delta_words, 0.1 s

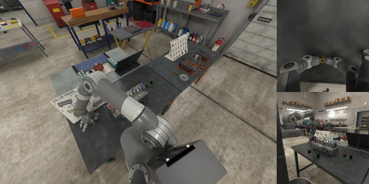R -463 955 308, -1 100 0, -71 -1 -70, 10, tips 0 -19 157, 30 118 162, 0 14 160, -30 118 162. Base. Head -26 55. Camera 959, 0 82 58, 100 0 0

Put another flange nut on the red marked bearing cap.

R right 1 down 1 away 1 tipaway 0 close 10t500503499i500492506m500496498r500492506 B500500500 E501500
